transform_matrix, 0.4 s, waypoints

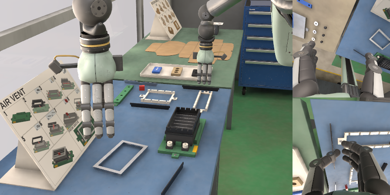R 387 -607 58, -1 12 -99, -9 99 12, 3, tips 0 -11 142, 23 10 145, 0 10 145, -23 9 145. L 479 390 326, -1 1 -100, 34 -94 -1, 126, tips 0 76 145, 23 -74 147, 0 -74 147, -23 -74 147. Base. Camera 166 1087 679, 26 -88 -38, -96 -28 -2
right matrix: -0.996 -0.087 -0.010 0.387 -0.088 0.989 0.121 -0.607 0.000 0.121 -0.993 0.058; gripper: 0.003; thumb: 0.000 -0.011 0.142; index: 0.023 0.010 0.145; middle: 0.000 0.010 0.145; ring: -0.023 0.009 0.145
left matrix: 0.941 0.337 -0.006 0.479 0.337 -0.941 0.007 0.390 -0.003 -0.009 -1.000 0.326; gripper: 0.126; thumb: 0.000 0.076 0.145; index: 0.023 -0.074 0.147; middle: 0.000 -0.074 0.147; ring: -0.023 -0.074 0.147
base: 0.000 0.000 0.000

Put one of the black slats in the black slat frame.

right matrix: -1.000 -0.005 -0.001 0.388 -0.005 0.992 0.124 -0.632 0.001 0.124 -0.992 0.051; gripper: 0.013; thumb: 0.000 -0.017 0.145; index: 0.023 0.014 0.146; middle: 0.000 0.015 0.147; ring: -0.023 0.014 0.146
left matrix: 0.942 0.335 -0.007 0.479 0.335 -0.942 0.005 0.390 -0.005 -0.007 -1.000 0.326
base: 0.001 0.000 0.000
